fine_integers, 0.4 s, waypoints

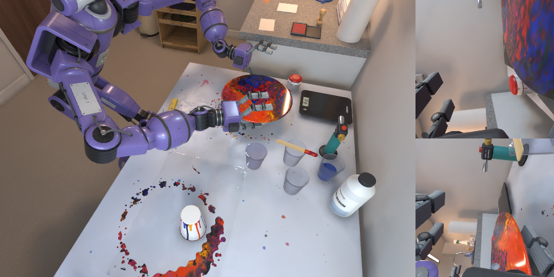R 804 -72 889, 90 44 -3, -9 10 -99, 128. L 773 219 898, 97 -22 -3, -6 -11 -99, 128. Camera 807 -749 1542, -20 59 -78, 95 31 -1
80383,-7177,88853,-13497,9639,-7596,12793,77318,21877,89801,-12175,13480,-14430,12800

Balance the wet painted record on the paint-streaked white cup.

80238,-7017,91125,-13494,9635,-7597,12796,77332,21878,91186,-12186,13481,-14433,12800
